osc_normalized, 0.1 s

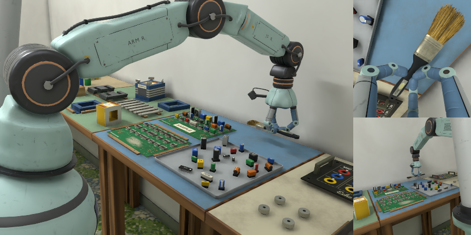R 655 23 55, 1 -3 -100, 99 14 0, 7, tips 0 -18 131, 6 5 130, -6 6 130. Base. Camera -108 -641 411, 48 82 -31, 87 -49 3

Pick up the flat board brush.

[-0.112, 0.067, 0.036, -0.051, -0.016, 0.000, 1.00, 0.000, 0.000, 0.000, 0.000, 0.000, 0.000, 0.000, 0.000, 0.000, 0.000, 0.000, 0.000]
